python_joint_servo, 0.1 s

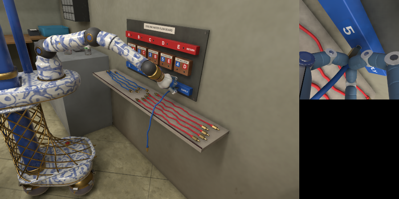R joints 48 68 -4 51 -113 -46 145, 666 -459 887, 78 6 -62, 37 -85 39, 6, tips 0 -9 133, 6 4 127, -12 11 133. Torso joints 514. Base. Camera 2 -1203 1314, 49 74 -46, 85 -53 4
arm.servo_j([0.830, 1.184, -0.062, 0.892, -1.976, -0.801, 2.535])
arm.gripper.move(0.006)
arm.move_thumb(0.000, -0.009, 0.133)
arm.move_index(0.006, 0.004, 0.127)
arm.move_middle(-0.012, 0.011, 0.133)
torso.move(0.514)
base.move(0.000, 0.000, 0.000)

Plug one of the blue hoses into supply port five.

arm.servo_j([0.828, 1.186, -0.062, 0.886, -1.975, -0.801, 2.538])
arm.gripper.move(0.000)
arm.move_thumb(0.000, 0.000, 0.127)
arm.move_index(0.006, 0.004, 0.126)
arm.move_middle(-0.003, 0.002, 0.125)
